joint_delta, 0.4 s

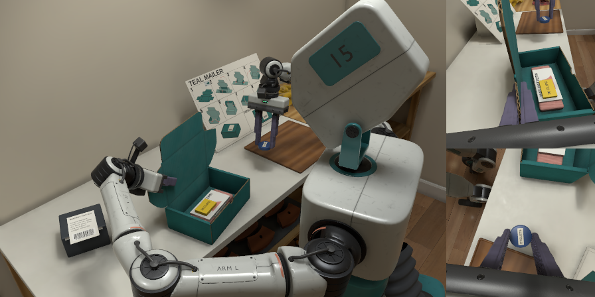R joints 106 64 -83 103 -70 103 -45, 418 -293 921, -1 17 -99, 100 -2 -1, 44. L joints 96 40 -84 75 -45 70 -59, 551 65 952, 0 -79 -61, -100 0 0, 3. Torso joints 204. Base. Camera -58 747 1606, 45 -72 -52, -86 -50 -5

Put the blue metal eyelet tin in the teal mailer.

R492358499471496455595497 L500499499500499501501498 B500500500
